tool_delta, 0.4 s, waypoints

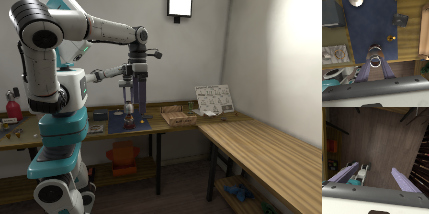R -86 195 649, 0 100 0, 30 0 -96, 128. L -249 350 1258, 0 100 0, 95 0 30, 38. Base. Camera 569, 0 30 95, 100 -1 0

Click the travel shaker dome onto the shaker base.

R501500500 L500500544500500498490 B500500500
